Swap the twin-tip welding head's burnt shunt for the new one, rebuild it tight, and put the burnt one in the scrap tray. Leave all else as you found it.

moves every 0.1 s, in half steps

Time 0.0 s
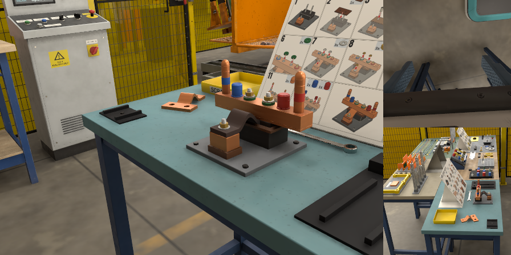C522 R404523315500600501455499589110e343422371

hold
B503500500
B511500500
B521500500
B531500500
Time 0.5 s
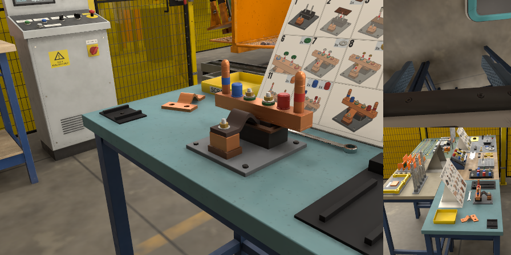C522 R408523317500600501455499589110e347422373

B540500500
B547500500
B551500500
B553500500
B551500501
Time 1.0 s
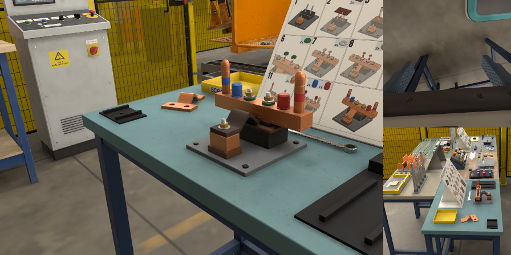C522 R432523329500600501455499589110e368422383

B547500501
B541500501
B533500501
B522500501
B511500501
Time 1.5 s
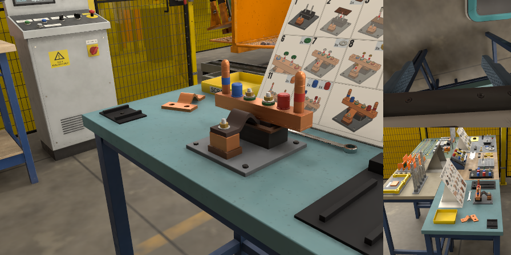C522 R447523337500600501455499589110e384422392

hold
hold
hold
R518500511500516500460 B500500500
R536500525500536500460
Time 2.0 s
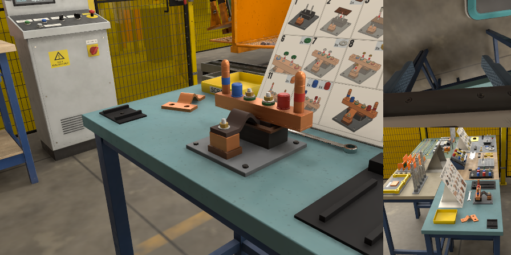C522 R449523338500600501461499592105e386422392

R561500541500560500460
R577500553500578500460
R590500561500588500460
R595502565500592500460
R597502564500596498460
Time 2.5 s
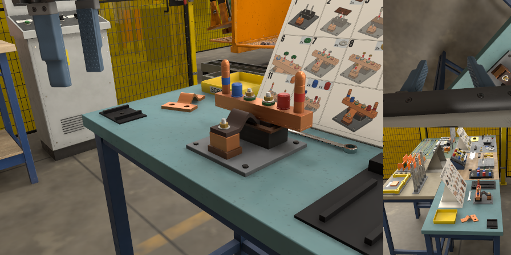C522 R470523352499600500531500595060e395424393

R594500563500596498460
R594500563502596498462
R597502564502596498500
R595502565500596498500
R595502565500594498500
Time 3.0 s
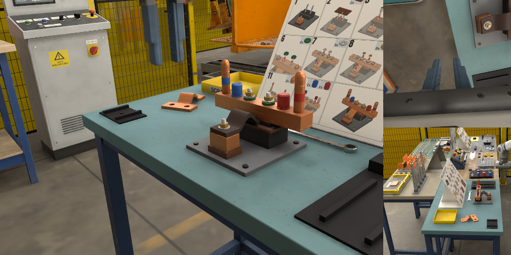C522 R494523369499600500592501539017e410430395

R595502565502594498500
R594502563502596498500
R595502565500596498500
R595504565500596498500
R592506563502592498500
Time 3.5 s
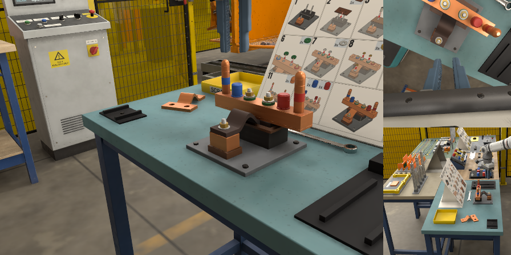C522 R518524386499600500591500458017e427440399

R588506558502588498500
R570508546500570498500
R548510533500550498500
R522506515500528498500
R509502505
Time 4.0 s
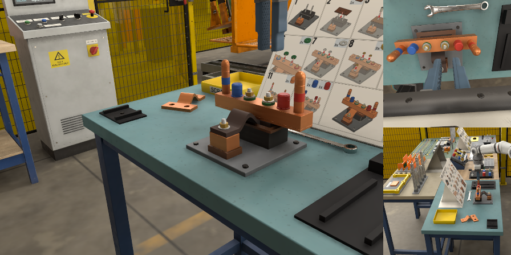C522 R531526394500600500561500421017e440451403

hold
R500500500
R498502500
R496518503
R497540505
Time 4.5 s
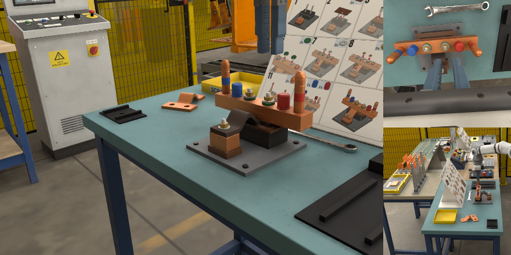C522 R531528395500600500562500421017e440451403

R497560505
R497568505
R498558502
R498542502
R500522500502500500500
